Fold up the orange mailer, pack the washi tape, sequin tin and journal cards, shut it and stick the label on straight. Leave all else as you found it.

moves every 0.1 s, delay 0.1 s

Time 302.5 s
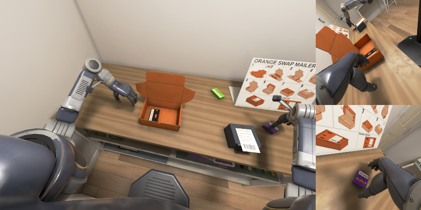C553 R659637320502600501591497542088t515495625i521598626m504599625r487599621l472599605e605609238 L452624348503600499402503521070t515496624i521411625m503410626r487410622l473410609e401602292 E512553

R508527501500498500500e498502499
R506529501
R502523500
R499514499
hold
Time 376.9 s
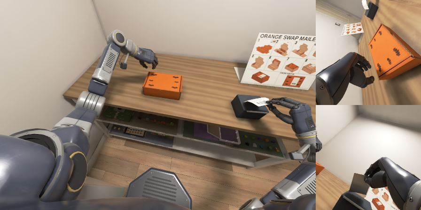C553 R611594324473536589491407535000t516542624i521553625m504550625r488546621l472549609e573629229 L485601399511588546401507511026t515474624i521433625m504433625r487432621l472430609e429590317 E512553

R452502533501502502500
R452502532501502502500
R452502532501503503500t500506498i500496498e484503500
R452502531501503503500t500507497i499495498m501498499
R450500528t500508497
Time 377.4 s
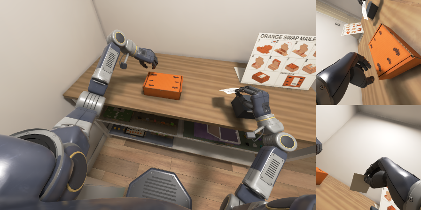C553 R586595343475534591497406535000t515542624i521553624m504550625r488546621l472549609e562632230 L485601398511588546401507511026t515474624i521433625m504433625r487432621l472430609e429590317 E512553

R447498524500501501500m500497499
R446497521
R446497520
R446497520
R446496520501501501500
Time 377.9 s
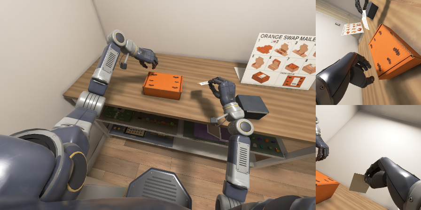C553 R557595356475534591499406535000t515542623i520553625m503550625r488546621l472549609e561632232 L485601398511588546401507511026t515474624i521433625m504433625r487432621l472430609e429590317 E512553

R447496520e518495521
R446496520e527491529
R447496520e528487538
R446495519e518486544
R446496520500501501500
